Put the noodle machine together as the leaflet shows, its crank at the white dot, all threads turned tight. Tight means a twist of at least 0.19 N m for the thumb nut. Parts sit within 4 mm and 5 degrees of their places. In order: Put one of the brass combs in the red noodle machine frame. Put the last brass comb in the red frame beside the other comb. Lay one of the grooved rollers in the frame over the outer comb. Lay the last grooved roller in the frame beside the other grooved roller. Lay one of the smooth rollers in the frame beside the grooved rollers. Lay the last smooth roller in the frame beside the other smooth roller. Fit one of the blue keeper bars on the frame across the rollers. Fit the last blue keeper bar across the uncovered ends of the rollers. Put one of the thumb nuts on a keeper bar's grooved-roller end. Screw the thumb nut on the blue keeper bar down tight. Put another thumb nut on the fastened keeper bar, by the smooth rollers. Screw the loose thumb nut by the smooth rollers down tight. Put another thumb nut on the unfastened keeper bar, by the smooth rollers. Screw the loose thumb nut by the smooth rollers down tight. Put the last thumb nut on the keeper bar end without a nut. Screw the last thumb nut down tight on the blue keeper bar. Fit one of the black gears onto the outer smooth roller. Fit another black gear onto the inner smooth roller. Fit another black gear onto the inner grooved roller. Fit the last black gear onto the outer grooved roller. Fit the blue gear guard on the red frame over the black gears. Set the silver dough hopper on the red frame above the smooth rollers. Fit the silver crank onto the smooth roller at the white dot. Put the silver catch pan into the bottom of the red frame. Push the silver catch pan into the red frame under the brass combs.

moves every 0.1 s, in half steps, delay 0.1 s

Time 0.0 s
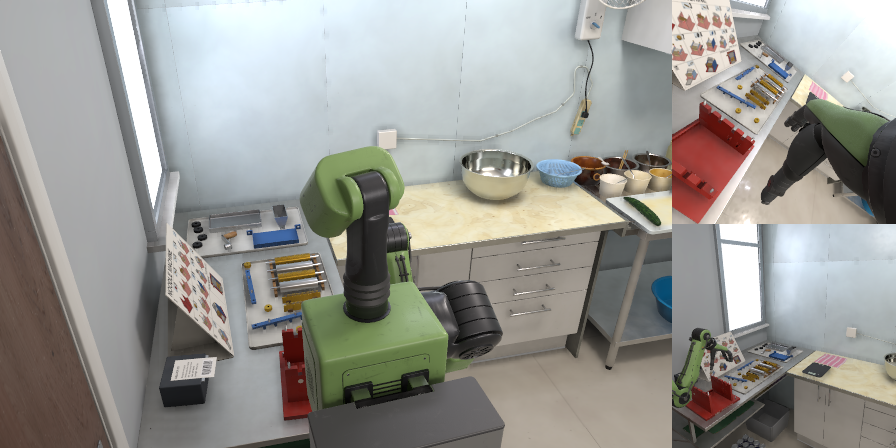C530 R515707532500600500474500596096t515488623i521606624m504606625r487607622e536717468

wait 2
Ri501500500r500489501
Ri502500500m501500500r500458494
Rm502500500r502436467
Rm502500500r503448447
Ri501500500r502477457
Rr501496478
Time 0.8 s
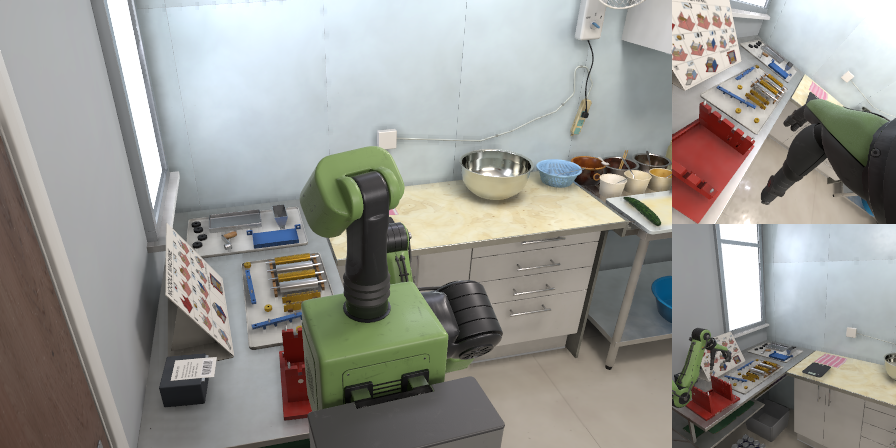C530 R515707532500600500474500596096t515488623i523606624m506606625r490540581e536717468

Rr500499493
Rr500500495
B500500498
Rr500501498 B501500492
B501500483
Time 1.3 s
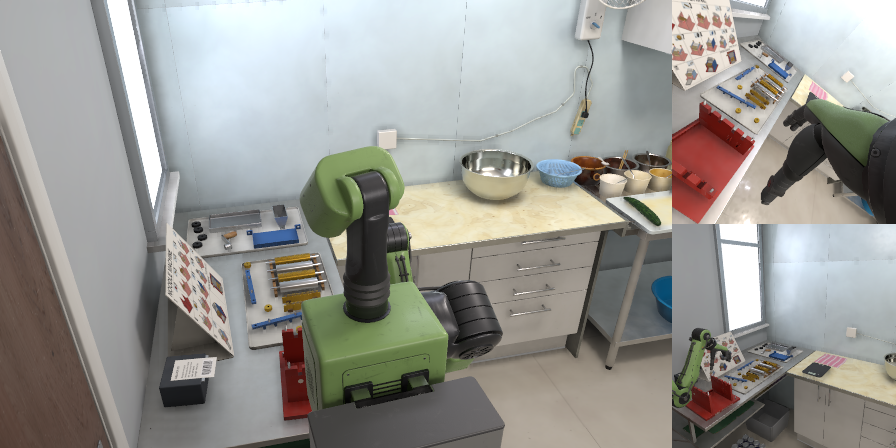C530 R516707532500600500474500597096t515488623i524605624m506606625r490540567e537717468

B502500475
B502500467
B503500460
R501500499 B504500453
B504500446
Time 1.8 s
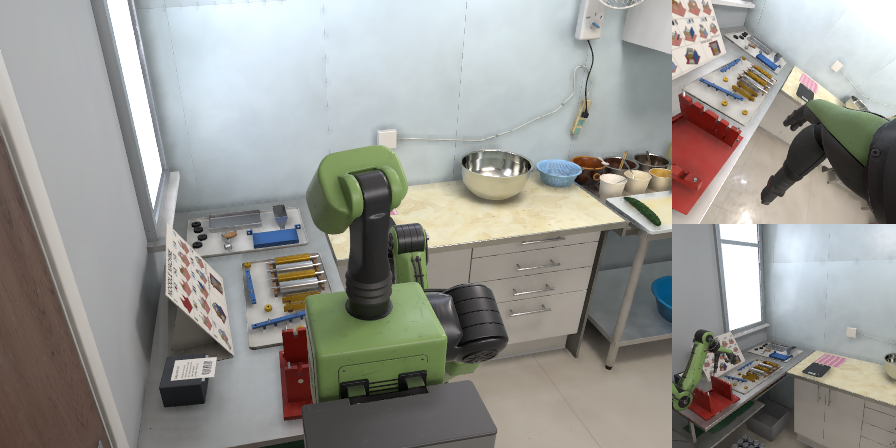C530 R531707532500600500485500599096t515488623i524605624m506606625r490540566e546717466

B504500440
B505500435
R501500499 B506500430
B506500426
R501500501 B506500422
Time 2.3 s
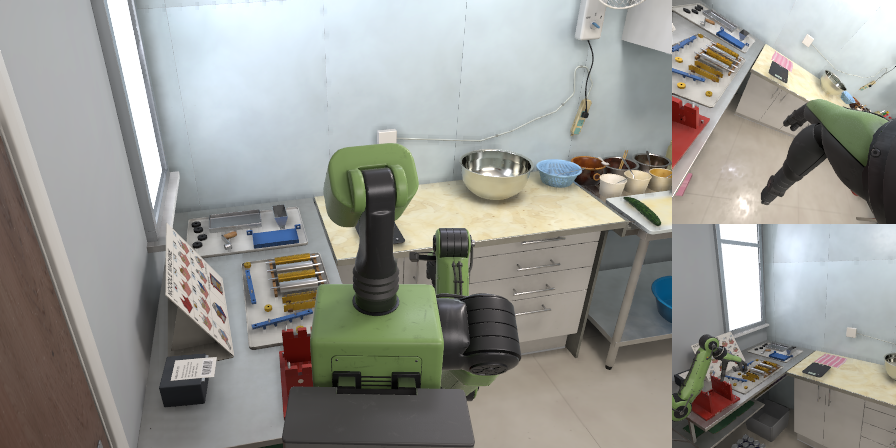C530 R563707526500600500509500600096t515488623i524605624m506606625r490540566e563717458

B506500419
R501498499 B506499417
B506499416
B506499417
R500500500500500500500 B506499417
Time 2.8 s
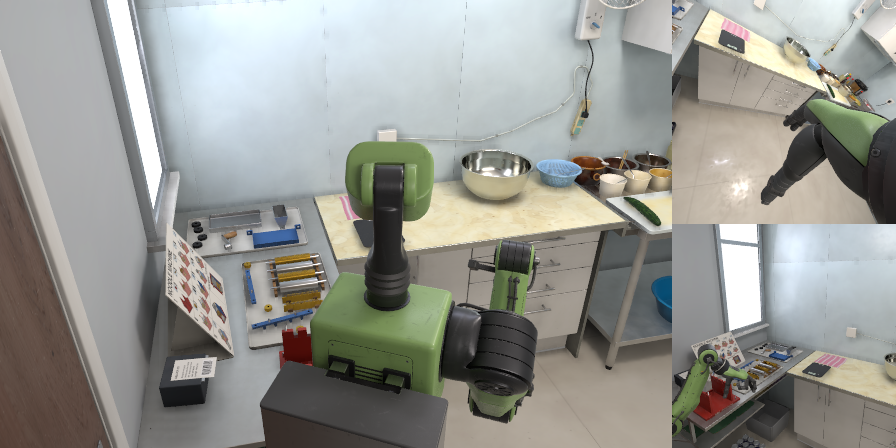C530 R601707507500600500539500592096t515488623i524605624m506606625r490540566e579717443

B506499418
B506499421
B506499424
B506500428
B505500433
